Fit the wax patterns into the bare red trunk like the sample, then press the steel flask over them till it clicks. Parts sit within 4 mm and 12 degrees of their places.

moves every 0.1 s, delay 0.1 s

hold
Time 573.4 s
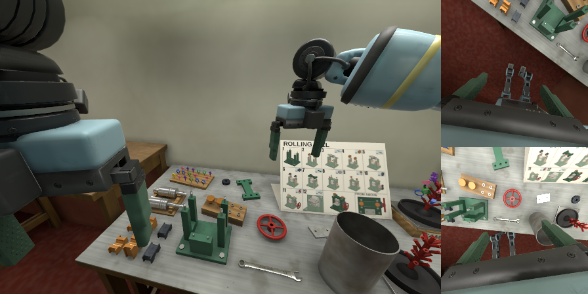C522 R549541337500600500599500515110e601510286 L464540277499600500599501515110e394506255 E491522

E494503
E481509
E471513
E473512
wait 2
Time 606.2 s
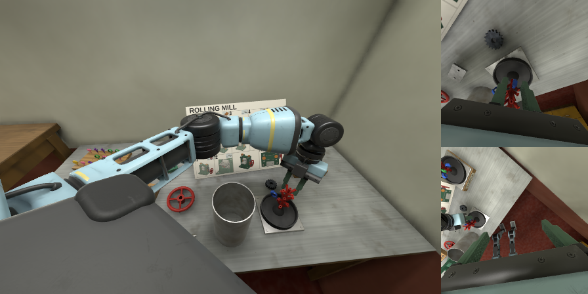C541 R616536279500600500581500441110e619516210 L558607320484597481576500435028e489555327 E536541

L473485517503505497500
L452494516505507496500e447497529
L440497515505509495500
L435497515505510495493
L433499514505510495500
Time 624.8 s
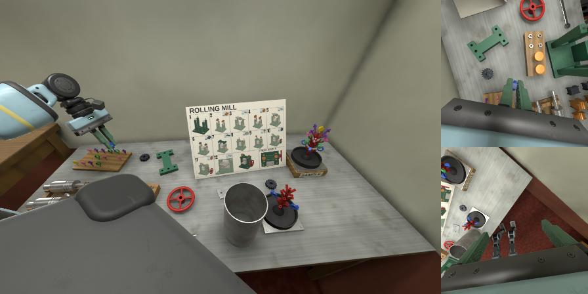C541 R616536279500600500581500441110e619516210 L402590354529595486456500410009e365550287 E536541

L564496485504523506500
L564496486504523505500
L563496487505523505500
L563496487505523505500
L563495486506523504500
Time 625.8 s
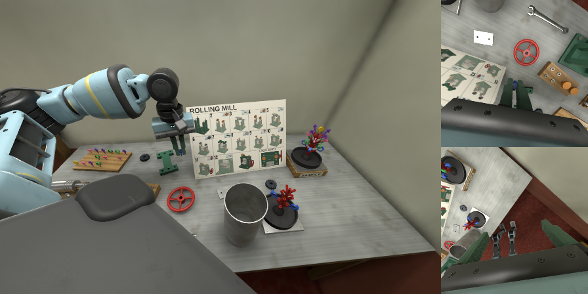C541 R616536279500600500581500441110e619516210 L471586339501600495403500475009e392541324 E536541

L563497483507523501500
L563499481508523500500
L563501479508524499500e562490518
L562502476508524498500e563491512
L559505471507523497500e560494507
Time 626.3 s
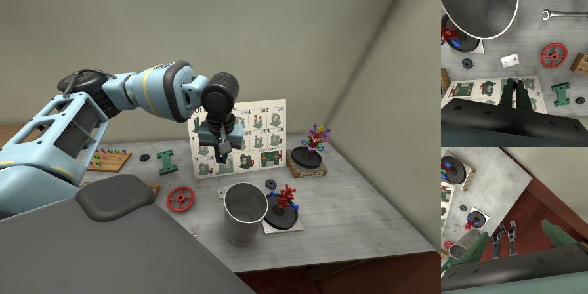C541 R616536279500600500581500441110e619516210 L504585329501600509402499519009e425534338 E536541

L555509466507522497500e560497502
L548515459506521497500e555501499
L541519454505519497500e553503495
L535524454505517497500e548509494
L532526461504515497500e545513491
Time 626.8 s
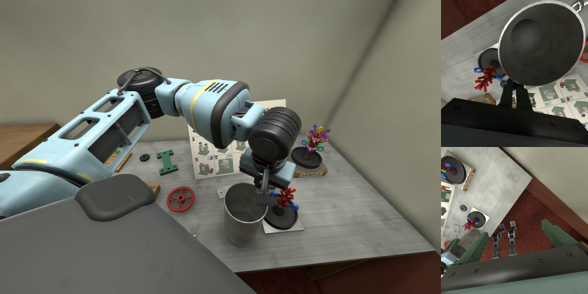C541 R616536279500600500581500441110e619516210 L533592307513597520418499557009e461534338 E536541

L526533474501510498500e534518492
L519544489499505499500
L512542501499502500500
L509513508
L502505505
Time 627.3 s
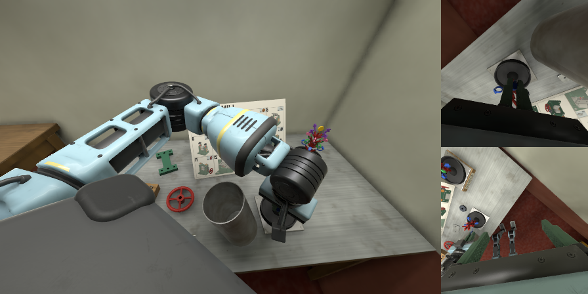C541 R616536279500600500581500441110e618516210 L542605301516597520425499566009e472540335 E536541

hold
hold
L499500501500500499500
hold
L499499500
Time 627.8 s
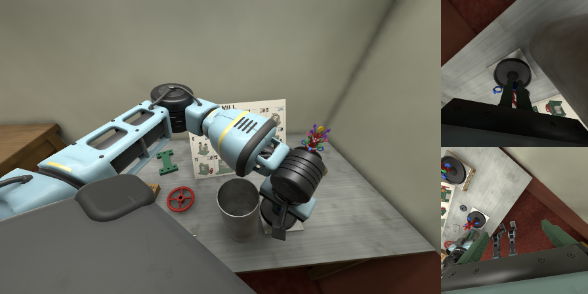C541 R616536279500600500581500441110e619516210 L543606302516597520425499566009e472541336 E536541

L500500500
L501502501499501499500
L502504502498502498500
L502505502
L501505503
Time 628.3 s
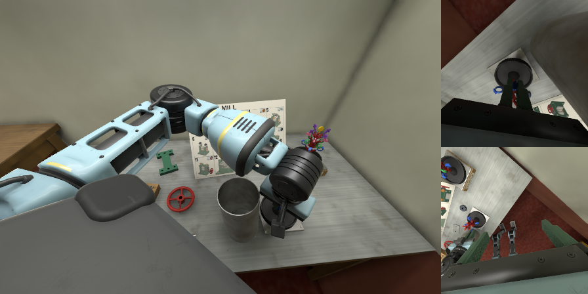C541 R616536279500600500581500441110e619516210 L544607303518597518426501567009e471542336 E536541

L501503502
L501503502
L501503502
hold
L501503502
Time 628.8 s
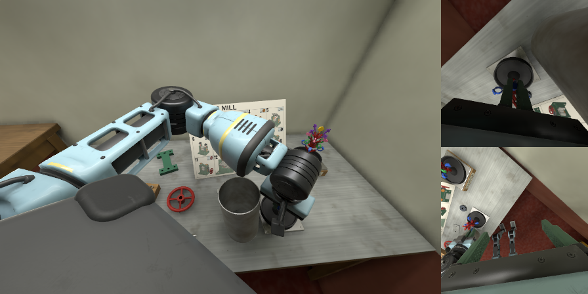C541 R616536279500600500581500441110e619516210 L544608304517597518426501567009e471543336 E536541

L502504502
L502505503
L502505503
hold
hold
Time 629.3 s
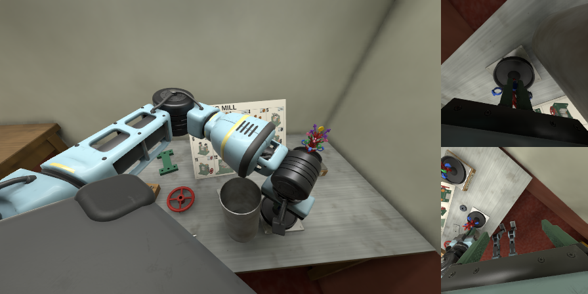C541 R616536279500600500581500441110e619516210 L545610305517597518426501567009e472544336 E536541

L500501501
hold
L500501501500500499519
hold
hold
L499500500
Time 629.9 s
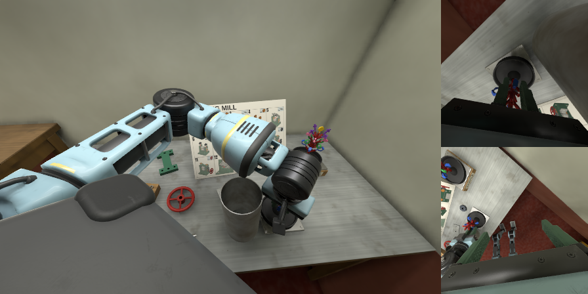C541 R616536279500600500581500441110e619516210 L546610305517597518426500567028e472544336 E536541

hold
L499499500498500500500
L499497500497500501500
L499495499496500502500
L499493499496500503500
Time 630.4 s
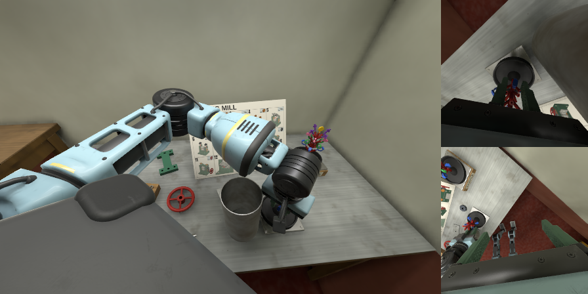C541 R616536279500600500581500441110e619516210 L545610305516598516426501567028e472544336 E536541

L499492499496500503500
L499492498495500503500
L498490498496501503500
L498488499497500503500
L498486499498500502500
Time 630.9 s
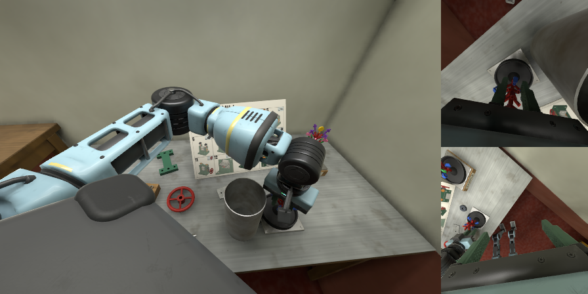C541 R616536279500600500581500441110e619516210 L545605304509599507426502568028e472542336 E536541

L499483498
L499473498e499482499
L497463499499499501500
L487454502499496501500
L475454507498492502489
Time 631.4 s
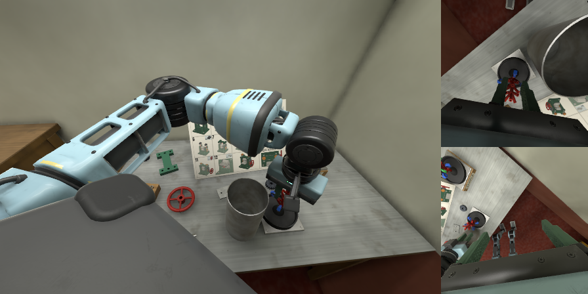C541 R617536279500600500581500441110e619516210 L543591304507600505425502566028e469534336 E536541

L458467516497485502500e460484508
L445486525496480502500e443492510
L438497529496477502500
L437500529496477502500
L437502528496477503500
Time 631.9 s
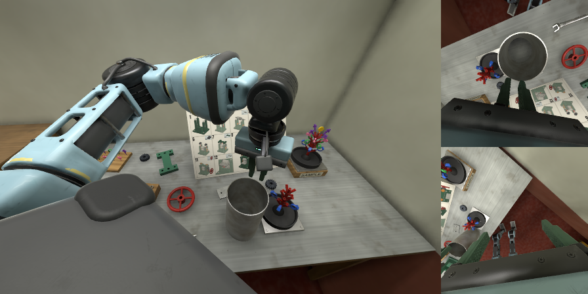C541 R617536279500600500581500441110e619516210 L518579314503600501408503539017e440531340 E536541

L438501529496477502500
L438502529496476501500e431510485
L437502528496476501500e433508478
L438502528496477501500
L439503528496477501500
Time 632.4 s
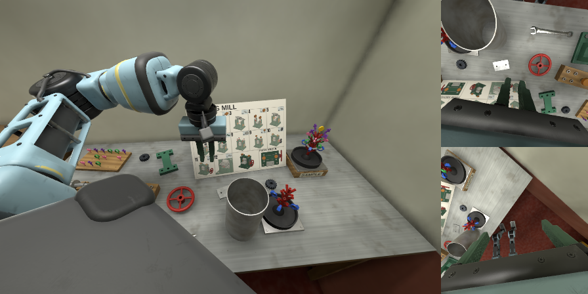C541 R617536279500600500581500441110e619516210 L484579330502600495400502496017e403537330 E536541

L439506528496477500500
L440505529496477499500
L439505529496477499500
L440506529496477499500
L440507529496477499500
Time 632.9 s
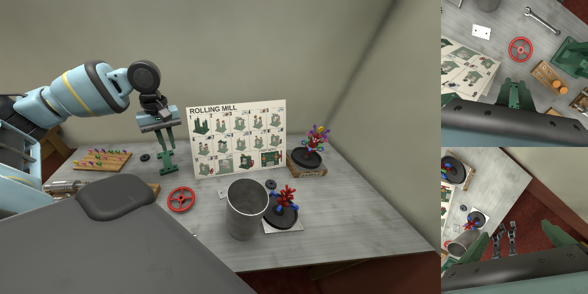C541 R617536279500600500581500441110e619516210 L451582345507599489411501454017e380544312 E536541

L441508529497477499500e478509473
L441509529497478498500e483509477
L441509529498478497500e487507482
L441509530498477497500e490503486
L441511530498477498500e494502492
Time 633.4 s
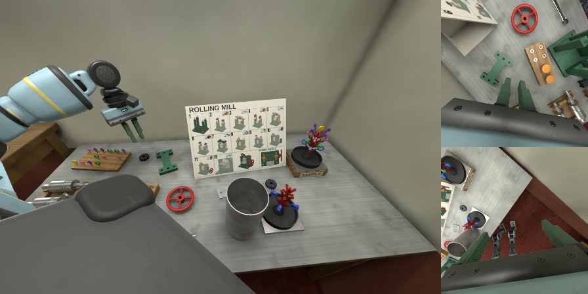C541 R616535279500600500581500441110e619516210 L422585358516598487434501424017e372546302 E536541

L441511530498477497500e498501498
L442512530498477497500e502501503
L443516530499478497500
L446522529499479497500
L456533525500483498500
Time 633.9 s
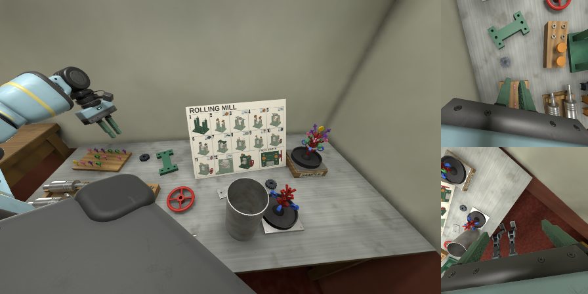C541 R616536279500600500581500441110e619516210 L390592374526596492472500404017e372547301 E536541

L468543520500487499500
L482544513501492500500
L492538507
L499528503501499500500
L500517501
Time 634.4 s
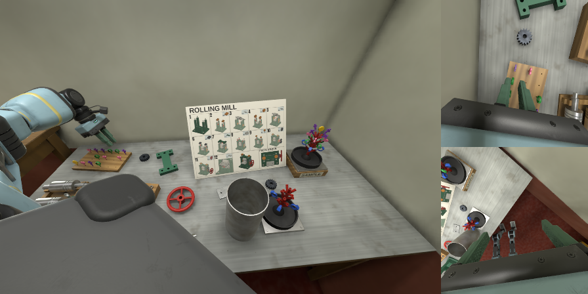C541 R616536279500600500581500441110e619516210 L375612382530595497492500400017e378547309 E536541

L501508501
hold
hold
hold
L499505500
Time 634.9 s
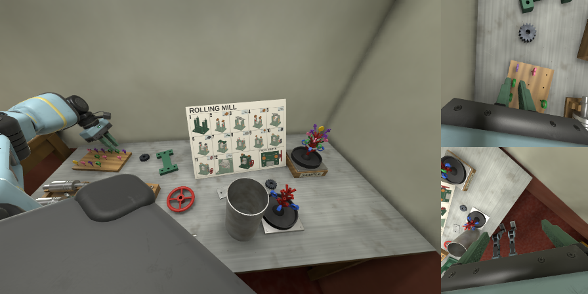C541 R616536279500600500581500441110e619516210 L375617382530595498493500400017e379547311 E536541

L499509500499500501500
L499512500
L500512501
L500510500
L500506500
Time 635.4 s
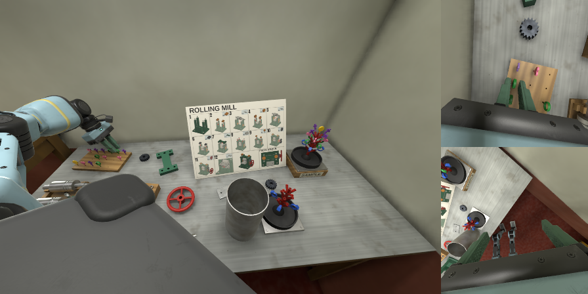C541 R616536279500600500581500441110e619516210 L374621382530595497493499400017e380548313 E536541

L500503500
hold
hold
L500500500500500500483
hold
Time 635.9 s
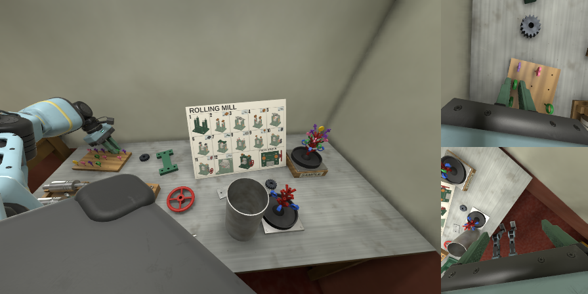C541 R616536279500600500581500441110e619516210 L374623382529596497493499400016e381549313 E536541

hold
hold
hold
hold
hold
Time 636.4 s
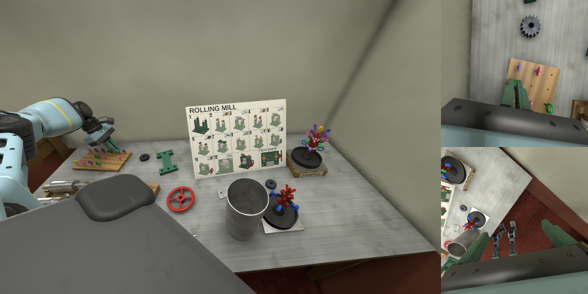C541 R616536279500600500581500441110e619516210 L374623382530595497493499400006e381549313 E536541

hold
L500493500
L500484500
L500472499
L502463498500501499500
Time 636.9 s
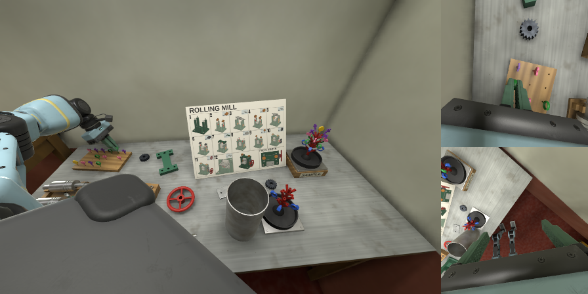C541 R616536279500600500581500441110e619516210 L374618382529596497493499400006e380548312 E536541

L508452495500502500500
L517447492500504502500
Re500499500 L529453486500507503500e488501482
L540465481500509504500
L549476478500511505500
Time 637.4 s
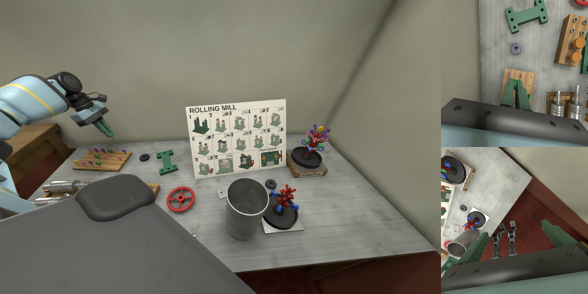C541 R616536279500600500581500441110e619516210 L384594378526596496485500401006e374546304 E536541

L556485474500513506500
L561490473501514507500
L562491472502514506500
L563491473502514506500
L563491473502514506500
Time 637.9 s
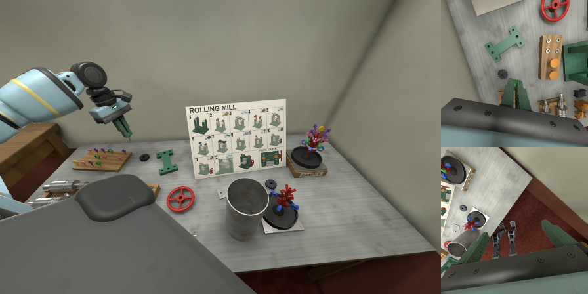C541 R616536279500600500581500441110e619516210 L417585363511599496460501408006e372546301 E536541

L563492473502514506500
L563491473502514505500
L562491473502514505500
L562491473503514505500e531491536
Re500500499 L562491474503514505500e537486536
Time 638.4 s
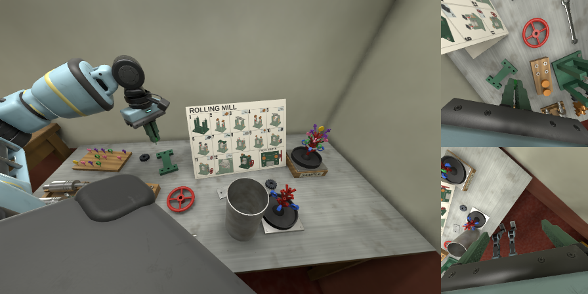C541 R616536279500600500581500441110e619516210 L450580349500600500438500421006e383543315 E536541

L562490474504514505500e544483538
L561490474505514505500e551482536
L561490474505514505500e557483534
L561491474505514504500e563482530
L562492474505514504500e567482523
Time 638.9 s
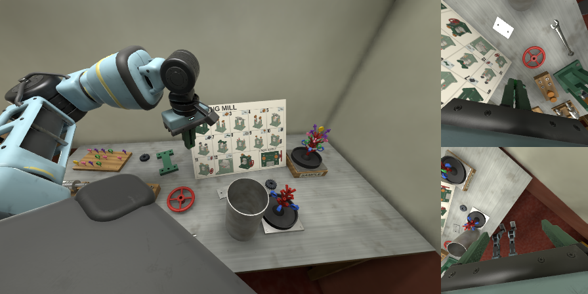C541 R616536279500600500581500441110e619516210 L483575336491599511420500440006e412533334 E536541

L562493473505513503500e570482517
L562496472505513503500e572477508
L561498471506514503500e570473500
L560500470507514502500e570479494
L559505467507514502500e571488489
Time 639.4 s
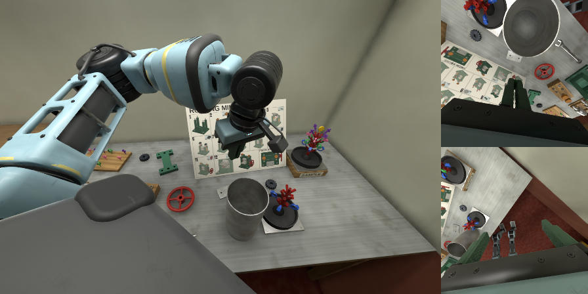C541 R616536279500600500581500441110e619516210 L513573322489597522409499459006e442523338 E536541

L557510466506514502500e569494484
L553519464506513501500
L548527462506512501500
L543532463506511500500
L538536467505511500500
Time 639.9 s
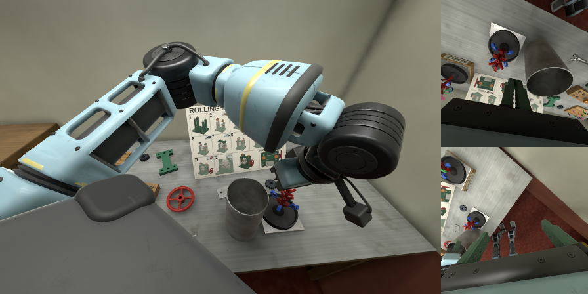C541 R616535279500600500581500441110e619516210 L541582303493593536402499482006e479521329 E536541

L528536482503508500500
L517535500502505500500e514516494
L507527510
L501517510
L500509507
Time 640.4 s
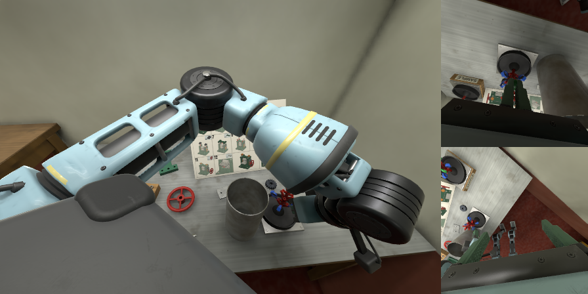C541 R616536279500600500581500441110e619516210 L552599299497591541400500492006e494530322 E536541

hold
hold
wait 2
L499502502500500501500
L500504504
L500504504500500501500
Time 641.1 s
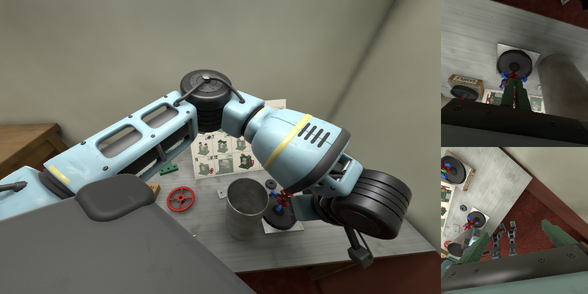C541 R616536279500600500581500441110e619516210 L552600300496591541400499492006e493532323 E536541

L500504503
L500503503
L500502502
L500502501
L500502501
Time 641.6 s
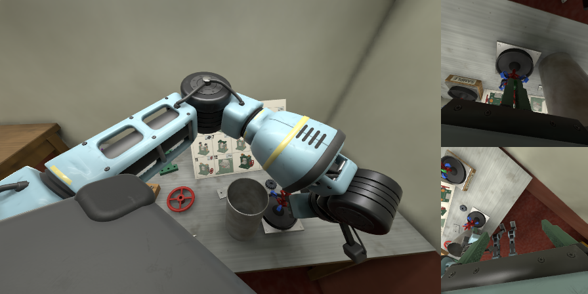C541 R616536279500600500581500441110e619516210 L552602302496591541400499492006e493533323 E536541

L500503502
L499504504
L499505505
L501499499
L501496496
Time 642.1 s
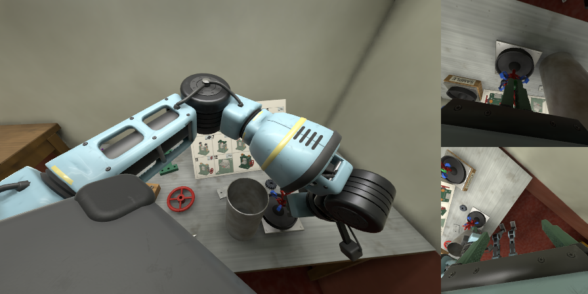C541 R616536279500600500581500441110e619516210 L551604303496591541400499492006e493533324 E536541

hold
hold
hold
hold
L499500500
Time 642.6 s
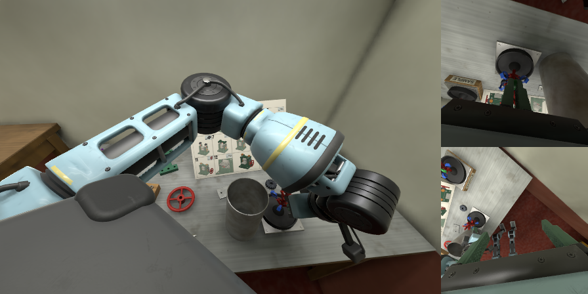C541 R616536279500600500581500441110e619516210 L552603302496591541400498492006e493533323 E536541

L499502502
L500503503
L500504504
L500504504
hold
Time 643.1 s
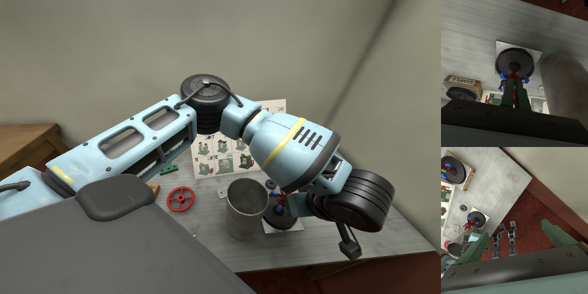C541 R616536279500600500581500441110e619516210 L551604303496591541400498493006e493534324 E536541

hold
L500501501500500500519
hold
hold
hold
L500498498
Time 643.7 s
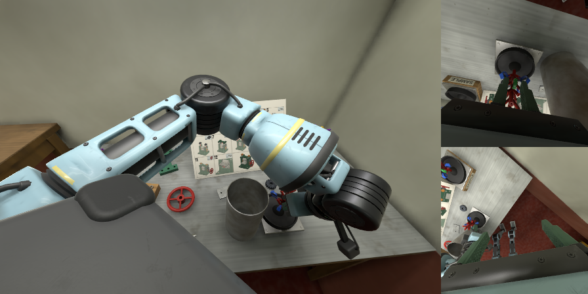C541 R616536279500600500581500441110e619516210 L551604304496591540400498493025e492534324 E536541

L500494494
L500487489
L500478482500499500500
L496468480500496500500
L484458490498489500500
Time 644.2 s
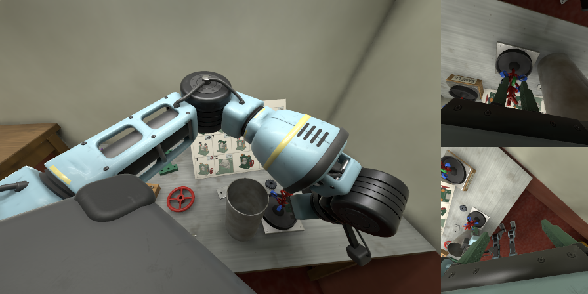C541 R616536279500600500581500441110e619516210 L551597298495591540400499491025e494530322 E536541

Re500500501 L471452503496482499500e476463506
L458456512494474498500e461461513
L448465517494467498492e452475519
L441479521493462497500e441490525
L438490523493459496500e433498525
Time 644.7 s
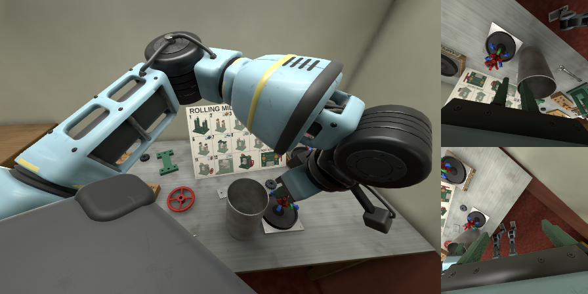C541 R616536279500600500581500441110e619516210 L532576302483594528414500450017e473516330 E536541

L438497523494458494500e426504522
L438501522495458494500e423509516
L439504523495458493500e417514509
L440506524497458492500e414517500
L440507524498458492500e414520490
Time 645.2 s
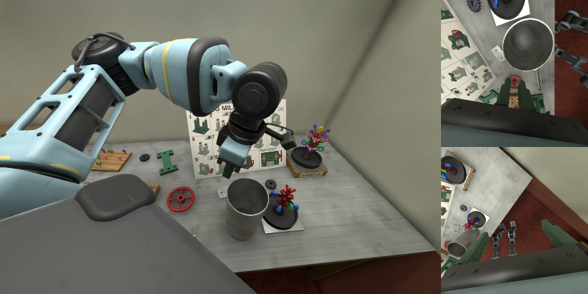C541 R616536279500600500581500441110e619516210 L502575313482598506466500406017e440519337 E536541

L441508524499459492500e417525481
L441509525501459493500e419528472
L441509526503459493500
L441509526503459493500
L441508527504459494500
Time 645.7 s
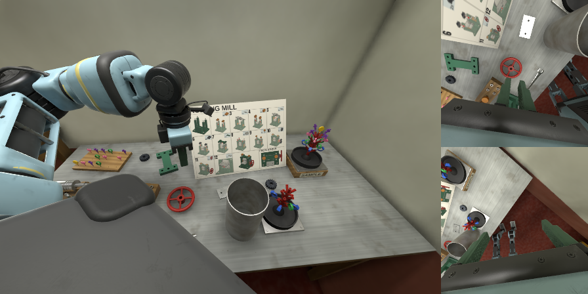C541 R616536279500600500581500441110e619516210 L467580327499600499548500412017e388537320 E536541

L440509527506459495500
L439509528507459496500
L439508528507459497500
L438508529507459498500e477525457
L438508529508459499500e485524464
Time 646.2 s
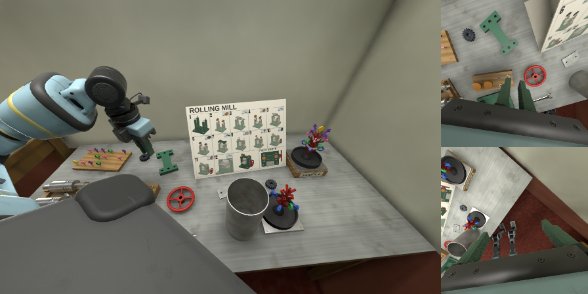C541 R616536279500600500581500441110e619516210 L438584340505599510593499463017e371551299 E536541

L437508529508459501500e488517469
L436508528508459502500e491505475
L436508528508459503500e492497480
L435508528508459505500e496495490
L435507528507459506500e499495499
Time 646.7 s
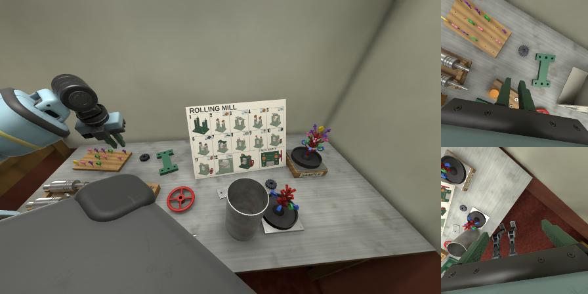C541 R616536279500600500581500441110e619516210 L405588354491597523593500537017e365557283 E536541

L435508526506459506500e502496507
L436508525505459507500e504494514
L437513524504459508500e506493519
L442520523503462508500e509492525
L454533519502470507500
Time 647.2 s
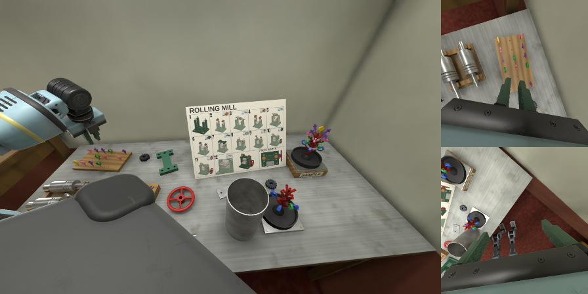C541 R616536279500600500581500441110e619516210 L370593367464592515541501591017e365555287 E536541

L468541513501479505500
L482541507501489503500
L493534505501496502500
L498524503
L500514502
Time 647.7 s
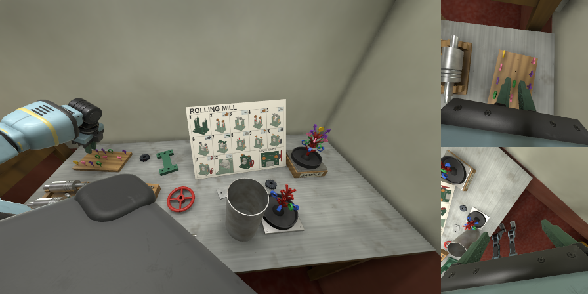C541 R617536279500600500581500441110e619516210 L354614373454589503507501600017e369552296 E536541

L501506501500500500500
hold
L500500500
hold
L500501500
L501504501
